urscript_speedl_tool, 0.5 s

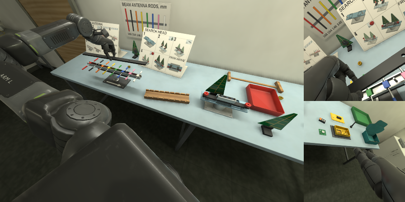R 546 219 -208, -1 99 -10, 93 5 38, 30, tips 56 104 75, 27 143 97, 4 153 102, -18 144 97, -40 123 85. L -259 325 612, 0 100 1, -32 1 -95, 11, tips 15 -29 124, 16 -64 126, 7 -45 63, -10 -43 55, -22 -42 51. Base. Head 45 50. Camera 542, -2 79 62, 100 2 0

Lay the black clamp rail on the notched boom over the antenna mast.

speedl(in_tool([0.000, 0.000, 0.000, 0.00, 0.00, 0.00]), a=5) # right
rq_move(177) # right
set_thumb([0.000, 0.000, 0.000]) # right
set_index([0.000, 0.000, 0.000]) # right
set_middle([0.000, 0.000, 0.000]) # right
set_ring([0.000, 0.000, 0.000]) # right
set_little([0.000, 0.000, 0.000]) # right
speedl(in_tool([-0.062, -0.012, 0.075, 0.00, 0.00, 0.14]), a=5) # left
rq_move(255) # left
set_thumb([0.000, 0.000, 0.000]) # left
set_index([0.000, 0.000, 0.000]) # left
set_middle([0.000, 0.000, 0.000]) # left
set_ring([0.000, 0.000, 0.000]) # left
set_little([0.000, 0.000, 0.000]) # left
set_base([0.000, 0.000, 0.000])
set_head([0.00, 0.00])
